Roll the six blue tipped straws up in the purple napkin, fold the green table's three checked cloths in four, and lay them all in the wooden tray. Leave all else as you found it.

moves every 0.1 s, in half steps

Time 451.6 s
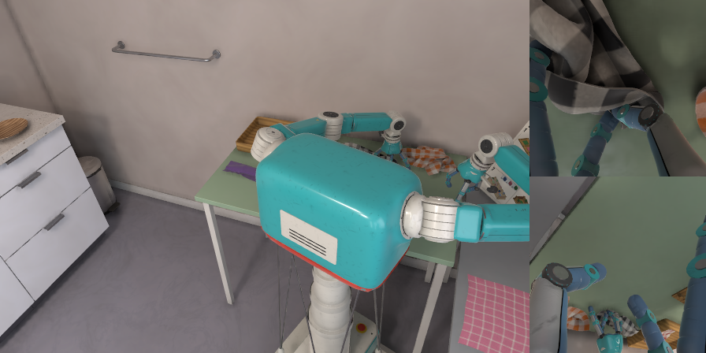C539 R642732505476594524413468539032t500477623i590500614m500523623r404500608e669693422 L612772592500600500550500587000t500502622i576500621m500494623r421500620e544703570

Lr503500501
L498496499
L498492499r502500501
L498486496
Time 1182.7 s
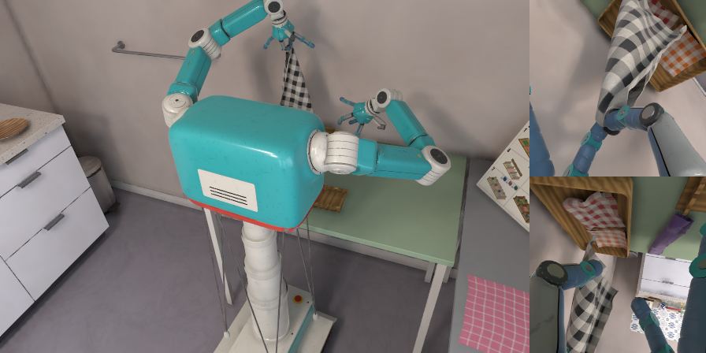C539 R562708583442566548419463454042t500473623i592500612m500528623r408500612e608695490 L513650628522593530465536414000t500495613i599500606m500483619r404500608e437632612

R490504497513494500500 L499498494493476492500e497488498
R491504498513494500500 L501498493493476492500e492478494
R491504498514494501500 L501494493493476492500
R490506497513494503500 L501496493493476492500
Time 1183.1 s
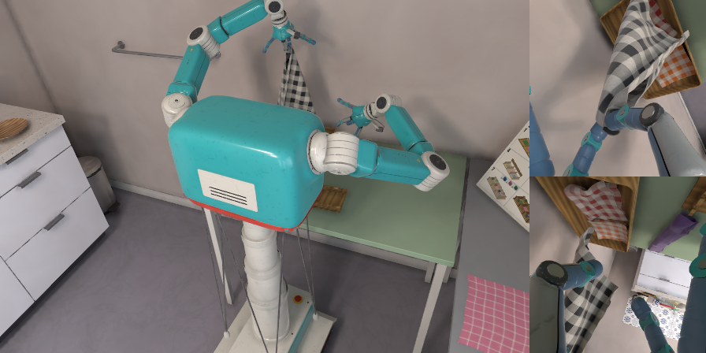C539 R560709583440560552422469446042t500473623i592500612m500528623r408500612e606698487 L513650627521593529486533406000t500495613i599500606m500483619r404500608e436629611

R491504498512494501500 L502496494493476492500
R491504498513494500500 L501498496493474492500
R491504498514494501500 L499496494493474492500
R491504498514494501500 L501496493493476492500
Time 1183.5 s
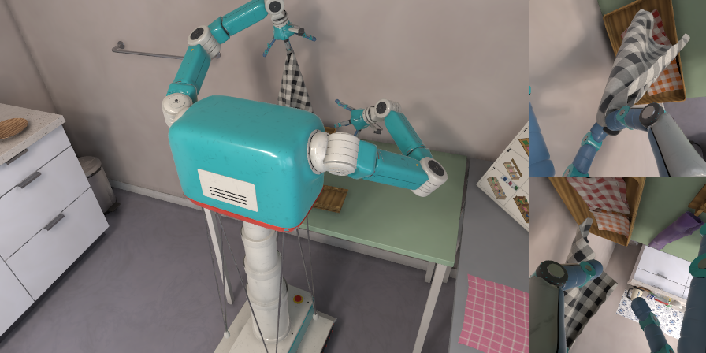C539 R558710583437554555425474439042t500473623i592500612m500528623r408500612e605702485 L514650626521593528507528404000t500495613i599500606m500483619r404500608e436630611

R491504498513494500500 L501498493493476492500
R490504497512494501500 L501498493493476492500
R490506497512494501500 L501498493493476492500
R491504498514494501500 L501498493493476492500
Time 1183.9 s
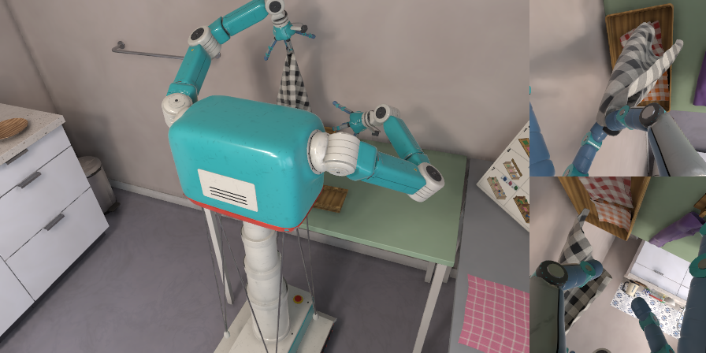C539 R556712583434550557428479434042t500473623i592500612m500528623r408500612e603706484 L514650625522594528524522405000t500495613i599500606m500483619r404500608e437630611

R491504498514496501500 L499496494495476494500
R491504498512494501500 L499496494493474492500
R491504498512494501500 L502496494493474492500
R491506498513494500500 L502498494493476492500
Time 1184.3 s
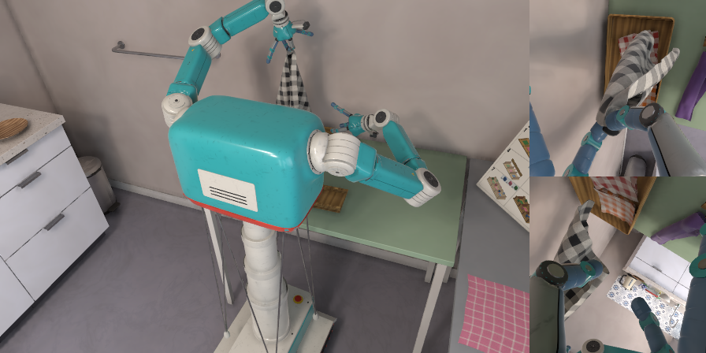C539 R554713583431543559431486429042t500473623i592500612m500528623r408500612e601709482 L515650624521594527545515412000t500495613i599500606m500483619r404500608e437630611

R491504498513494500500 L501496493495478494500
R491504498512496501500 L499496494495480494500e496494499
R494502498509496502500 L499496494496484495500
R496500499 L498498496498490496500
